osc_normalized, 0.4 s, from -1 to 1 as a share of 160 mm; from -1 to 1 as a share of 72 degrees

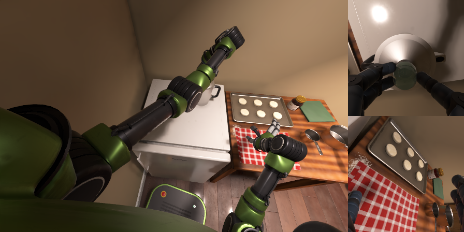R 542 -292 968, 84 -19 -51, 36 -52 78, 126, tips 0 -75 146, 12 74 147, -12 74 147. L 746 47 1051, 0 0 -100, 6 100 0, 29, tips 0 23 145, 12 -22 147, -12 -23 146. Base. Camera 101 21 1577, 52 18 -83, 32 -95 0

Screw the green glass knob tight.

[0.000, 0.000, 0.000, 0.000, 0.000, 0.000, -1.00, 0.000, 0.000, 0.000, 0.000, 0.000, 0.000, 0.000, 0.000, 0.000, 0.002, -0.003, -0.017, -0.004, 0.001, -0.349, 0.80, 0.000, -0.033, -0.014, 0.000, 0.038, -0.011, 0.000, 0.013, -0.007, 0.000, 0.000, 0.000]
